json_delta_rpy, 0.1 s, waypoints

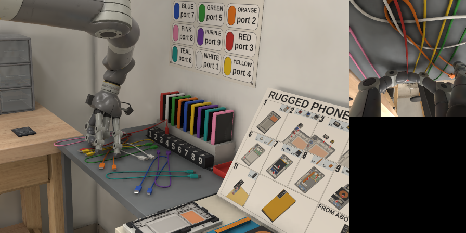R 577 52 15, -38 5 -92, -37 -92 11, 0, tips 0 -11 158, 30 114 165, 0 9 160, -30 111 167. Base. Camera -263 -810 473, 80 53 -29, 56 -83 4

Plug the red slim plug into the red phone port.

{"arm": {"position": {"x": 3.2, "y": 2.7, "z": 12.7}, "rotation": {"roll": 0.1, "pitch": 0.1, "yaw": -2.8}, "thumb": {"thumb_x": 0.0, "thumb_y": 2.1, "thumb_z": -0.6}, "index": {"index_x": 0.0, "index_y": -3.7, "index_z": 3.0}, "middle": {"middle_x": 0.0, "middle_y": -1.8, "middle_z": -0.9}, "ring": {"ring_x": 0.0, "ring_y": -0.4, "ring_z": 0.3}}, "base": {"forward": -0.2, "left": 0.0, "turn_left": 0.0}}
